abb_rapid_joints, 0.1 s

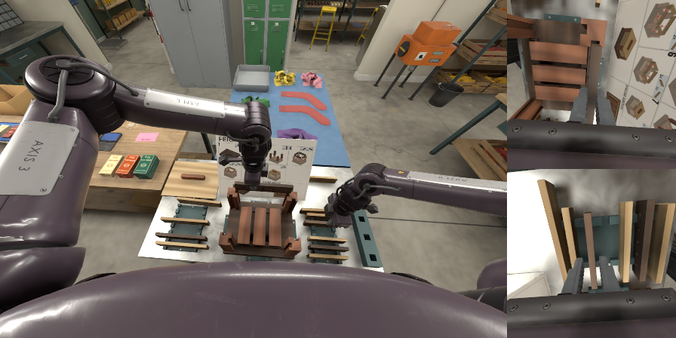R joints 84 67 -121 114 -56 -17 47, 346 -302 100, 0 0 -100, -100 8 0, 22. L joints 101 11 -111 98 -70 8 82, 428 -2 235, 0 1 -100, 100 -8 0, 11. Torso joints 885. Base. Head 0 55. Camera 128 -4 765, 57 0 -82, 0 -100 0
T_ROB_R: MoveAbsJ [83.6,67.2,-121.4,114.1,-56.0,-16.9,46.8], vmax, fine, tool0;
T_ROB_R: g_MoveTo 21.8;
T_ROB_L: MoveAbsJ [100.5,11.0,-110.8,98.0,-70.3,7.7,82.1], vmax, fine, tool0;
T_ROB_L: g_MoveTo 11.0;
Set_torso [885.1];
Set_base [0.0,0.0,0.0];
Set_head [0.0,55.1];

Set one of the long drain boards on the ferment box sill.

T_ROB_L: MoveAbsJ [99.3,10.6,-111.5,97.2,-69.3,6.5,81.7], vmax, fine, tool0;
T_ROB_L: g_MoveTo 0.0;
Set_base [-0.1,-0.2,0.0];
Set_head [0.1,55.1];
